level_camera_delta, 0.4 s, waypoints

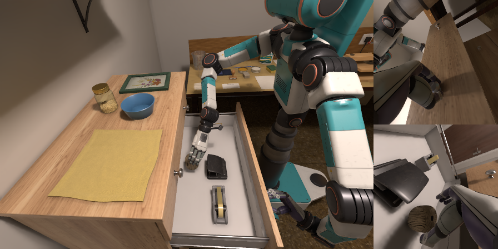R -8 703 570, -44 90 3, -7 0 -100, 93, tips 15 -7 122, 21 101 120, 4 103 123, -12 103 119, -28 100 99. L 264 732 329, -100 5 7, -5 42 -91, 16, tips 16 -33 121, 23 -64 123, 3 -63 122, -12 -58 120, -28 -60 108. Camera 796, -5 65 76, 100 8 0

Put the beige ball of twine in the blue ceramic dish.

R492519500500500500492t500504500i500496501m500495500r500495500l500497502 L504499498500500500485t505462478i497526490m501513495r500500500l500500500
